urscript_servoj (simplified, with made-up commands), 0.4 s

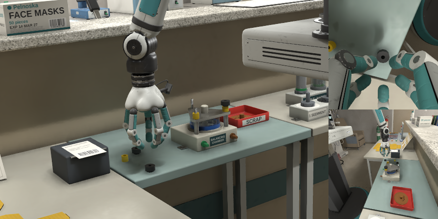R joints -34 50 107 -1 24 -108, 469 272 85, 0 -1 -100, -80 61 0, 39, tips 0 -27 146, 26 -8 146, 16 22 146, -16 22 147, -26 -9 147. Torso joints 799. Base. Camera -678 972 532, 81 -53 -26, -56 -82 -6
servoj([-0.5873, 0.8679, 1.8659, -0.0149, 0.4139, -1.8906])
rq_move(192)
set_thumb([0.000, -0.027, 0.146])
set_index([0.026, -0.008, 0.146])
set_middle([0.016, 0.022, 0.146])
set_ring([-0.016, 0.022, 0.147])
set_little([-0.026, -0.009, 0.147])
set_torso([0.799])
set_base([0.000, 0.000, 0.0000])

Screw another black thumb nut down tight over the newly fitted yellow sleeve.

servoj([-0.5858, 0.8753, 1.8674, -0.0036, 0.3971, -1.9141])
set_thumb([0.000, -0.028, 0.146])
set_little([-0.026, -0.009, 0.146])
set_base([0.000, 0.000, 0.0002])
